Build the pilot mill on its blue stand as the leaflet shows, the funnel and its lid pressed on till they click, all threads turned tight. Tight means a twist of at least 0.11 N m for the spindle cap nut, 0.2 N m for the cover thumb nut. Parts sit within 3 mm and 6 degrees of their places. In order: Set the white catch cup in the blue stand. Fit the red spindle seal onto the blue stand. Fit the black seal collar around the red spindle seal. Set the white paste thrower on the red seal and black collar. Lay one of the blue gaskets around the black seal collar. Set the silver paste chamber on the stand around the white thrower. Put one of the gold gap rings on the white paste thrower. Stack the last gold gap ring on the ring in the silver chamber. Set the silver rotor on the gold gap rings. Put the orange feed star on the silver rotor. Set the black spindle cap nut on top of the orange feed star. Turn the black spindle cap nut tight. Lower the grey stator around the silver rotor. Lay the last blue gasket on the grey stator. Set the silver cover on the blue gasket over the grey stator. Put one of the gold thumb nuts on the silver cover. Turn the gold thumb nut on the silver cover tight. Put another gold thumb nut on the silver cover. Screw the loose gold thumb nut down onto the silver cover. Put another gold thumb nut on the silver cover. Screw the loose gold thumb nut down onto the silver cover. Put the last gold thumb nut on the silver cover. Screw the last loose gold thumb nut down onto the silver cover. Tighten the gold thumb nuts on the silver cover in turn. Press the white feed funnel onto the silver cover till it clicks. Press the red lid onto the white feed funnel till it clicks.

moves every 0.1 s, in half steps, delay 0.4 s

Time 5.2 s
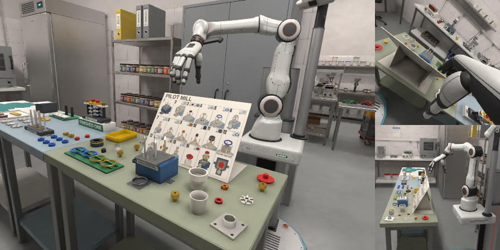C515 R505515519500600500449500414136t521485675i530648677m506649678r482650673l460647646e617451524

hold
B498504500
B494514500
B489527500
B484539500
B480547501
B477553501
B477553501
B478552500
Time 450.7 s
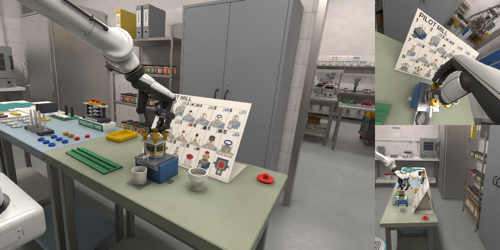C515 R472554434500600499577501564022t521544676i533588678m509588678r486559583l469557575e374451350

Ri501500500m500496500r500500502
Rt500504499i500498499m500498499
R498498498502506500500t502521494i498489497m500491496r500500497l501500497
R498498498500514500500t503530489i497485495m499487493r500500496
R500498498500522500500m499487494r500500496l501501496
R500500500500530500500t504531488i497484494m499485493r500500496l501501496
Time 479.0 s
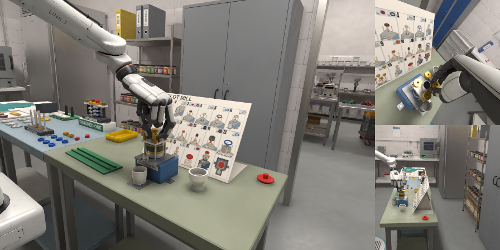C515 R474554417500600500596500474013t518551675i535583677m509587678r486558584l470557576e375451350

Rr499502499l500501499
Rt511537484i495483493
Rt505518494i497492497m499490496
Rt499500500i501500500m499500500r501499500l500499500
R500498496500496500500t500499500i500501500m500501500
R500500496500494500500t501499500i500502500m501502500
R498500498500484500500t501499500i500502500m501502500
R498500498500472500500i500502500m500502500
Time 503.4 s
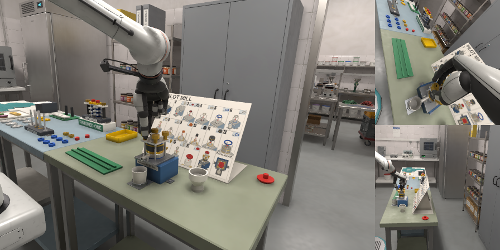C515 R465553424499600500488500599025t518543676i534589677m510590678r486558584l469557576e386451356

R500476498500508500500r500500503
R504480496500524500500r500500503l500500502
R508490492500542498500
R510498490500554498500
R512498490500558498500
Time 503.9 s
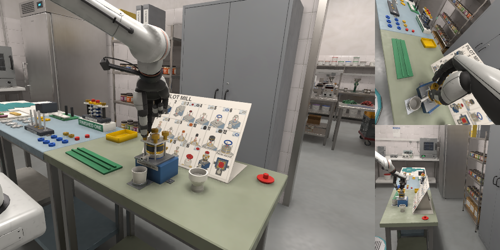C515 R465551424499600500488500599026t521542676i534590678m509591678r486557591l470555583e385451356

R512498488500560498500
R512498488500558498500
R510498490500552498500
R510498492500546498500
R510498494500544498500
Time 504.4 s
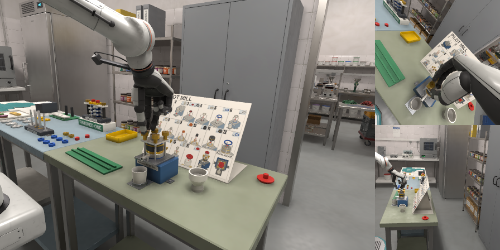C515 R467549422499600500528500596027t521542676i534591678m509591678r486557593l470555585e374451351

R510498494498542498500
R510498494498542498500
R510498494500542498500
R508500492500540498500
R508500492498542498500
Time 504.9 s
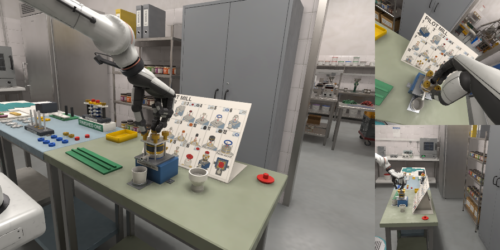C515 R471549420499600500570501571027t521542676i534591678m509591678r486557593l470555585e366452346

R510502494498538498500
R508512496498528498500
R506520498498518500500
R502522498498508500500
R500518498t500502500i500496500m500497500
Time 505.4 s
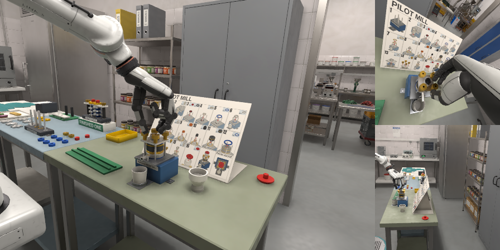C515 R473549418499600500592501538027t521542676i534591678m509591678r486557594l470555585e365453344

R498510498t500503500i500495500m500496500
R500502500i500495500m500496500
Rt500503501i500495500m500501500
R500500500500502500500i499500500m500501500
R498500500500508500500t500504500i500501500
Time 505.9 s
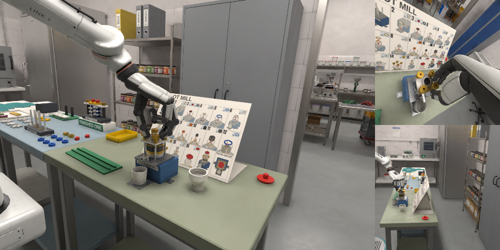C515 R474554417499600500597501524026t521543676i534590678m509591678r486557594l470555585e368452345

R498500500500514500500t500506500
R500498498500526500500
R500498498500538500500t501510497i499493498m500495498r500500499l501501499
R502500500500542500500t503525490i497485495m499487495r500500496l501501497
R502500502500542500500t505540482i496478492m499481492l501501496
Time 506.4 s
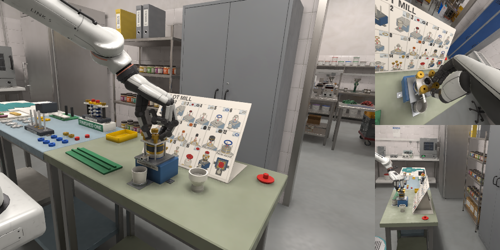C515 R474554417500600500598500521020t521547677i534587678m509589678r486557594l470555585e368452345

R500498500498542500500t507541481i496478492m499481492r500500496l501500496
R500498498498540500500t508542481i496479492m499481491r499500496l501501496
R502498498498538502500t510541481r499500496
R502498498500532502500m499480491r500501496l500501497
R500498496t513541481r500501496l500500497
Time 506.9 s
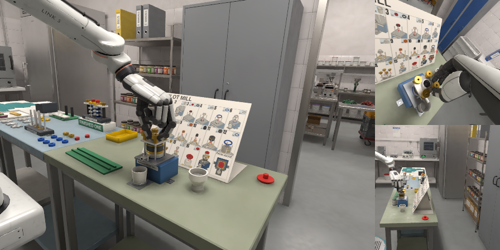C515 R474554417500600500599500488013t519551676i534584678m509587677r486557590l470556582e373451348

Rt514541481r500501496l500501497
R500498496498502502500
Rt515541481r499501497l500501497
hold
R500498494500500500500t511528489i497487495m499486494r500501499l500501499
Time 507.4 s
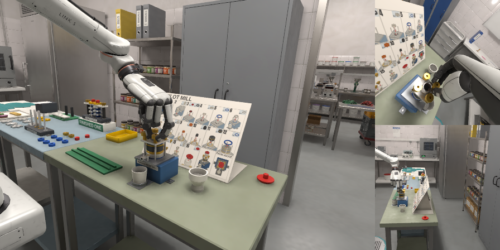C515 R474554418500600500592500460011t515552675i534582677m509587677r486558584l470557576e379451354

Rt502507498i499497499m500497499r500500501l500500501
R500498496500498502500t499500500i500501500m500501500
R500500496500494502500t500499500i500502500m500502500r500499501l501499501
R498500496500490500500t500499500i500502500m500502500
R498500496500478500500t500499499i499502500m500502500
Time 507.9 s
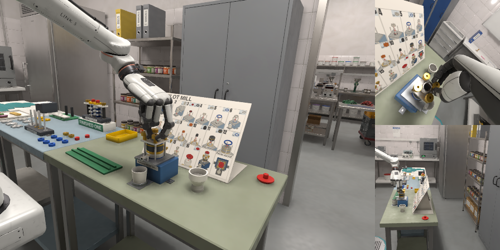C515 R474554418500600499591500459012t516551676i535582677m509587677r486559580l469559573e379451355

R498500496500462500500t500498499i499503500m500503500
R500498496500444500500m500502500
R498498496502434500500t500498500m500499500
R498496496502444500500t502497501m500497500r500500502l500499502
R500496498502460500500t504498501r500500505l501498505
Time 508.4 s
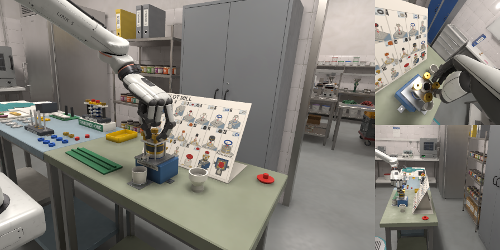C515 R474554417500600499595500469018t515548676i535586678m509590677r486558582l469558574e378451352

R502498500502474498500r500499506l501499505
R500500498502484498500t505503500i499497500m500498500r500499510l501499508
R500498498t503504500i499496500m500496500
R500498500500498500500i500496500
Rt501503501i500501500m500501500
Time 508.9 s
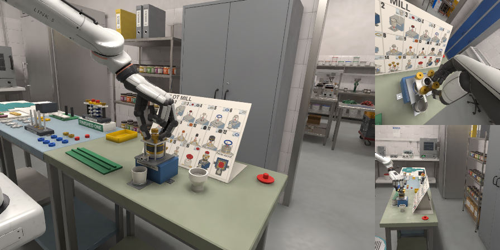C515 R474554417499600499599501517023t517544676i534588678m509589677r486558584l469557577e369452346

R498498500500502500500t501509497i499495498m500496498r500501499l500500499
R498500500500508500500t503525491i497487496m500488495r500500496l500500496
R500500500500516500500t505538483i496479492m499480491r500500496l501500496
R500498500500528500500t505538483i496479492m499480491r500500496l501501496
R500498500500538500500t506539483i497479492m499479491r500500496l501501496
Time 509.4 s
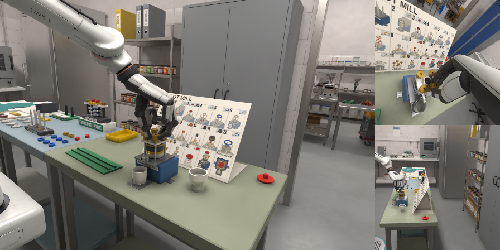C515 R474554417500600499597500524018t521547677i534586678m509588678r486557594l470556585e368452345

R502498498500540500500r500500496
R500498498500542500500m499479490r500501496l500501497
R500498498500542500500t510539482i495482493r500501496l500501497
R500498498498542502500
R500498498498538502500t512539483r499501496l500501497
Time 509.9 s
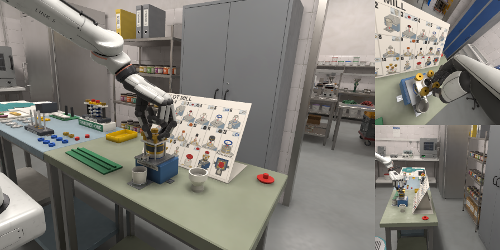C515 R474554417500600500600500504013t518551675i534583677m508586677r486557588l470557579e371452346

R500498496500532502500
hold
R498498496498506502500t514539483r500502499l500501499
hold
hold
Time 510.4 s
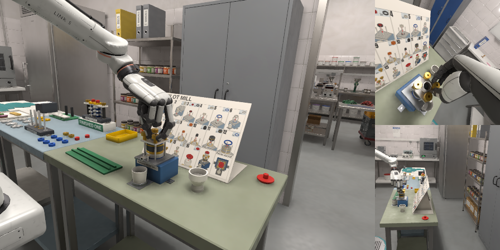C515 R474554418500600500594500467012t515551675i534582677m508587678r486558582l470558574e378451353

Rt510526490i497488495m500486493
R500498496500498500500t502506498i499497499m500496499r500499500
R500498496500496500500t500499500i500501500m500501500
R498500496500492502500t500499500i500502500m500501500
R498500496500480502500t501499500i500502500m500502500
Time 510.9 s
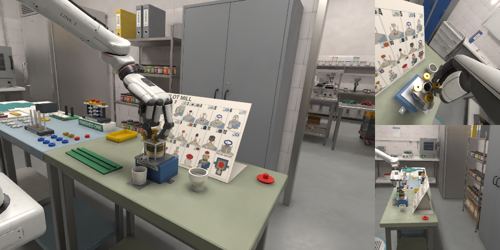C515 R474554418500600499591500459012t515551675i534582677m508586678r486560580l469559572e379451355

R498500496500466500500t501499500i500502500m500502500
R498498496500446500500t500498500i500502500m500503500
R498498498502434500500m500501500
R500498498502442500500m500499500
R500498498502456500500m500498500
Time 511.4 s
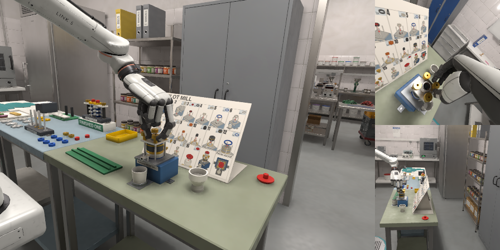C515 R474554417499600499596500470018t515548675i535586678m508589678r486559580l469559572e378451353

R500498498502470498500t501499500r500500501l500499502
R500496498502482498500t506501501i499498500m501498500r500498514l501496512
Rt506503501i499496500m501495500
R500498500500498500500i499501500
Rt501501500m501500500
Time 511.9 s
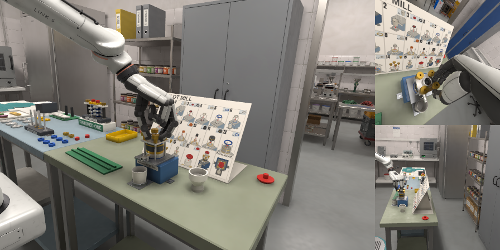C515 R474554417499600499598501519020t515546675i535587678m508589678r486559580l469559572e370452346

Rt502514496i498493498m500493497r500501498l501500499
R498500500502506500500t504529489i498484495m499486493r500500496l501501496
R500500500502514500500t504529489m499485493r500500496
R500500500500526500500t504530488i498485495m499484493r500500496l501501496
R500498500500536500500t504529489m499485493r500500496l501501497
R500498500500542500500t505531488i496485495m499483493r500500496l500501497
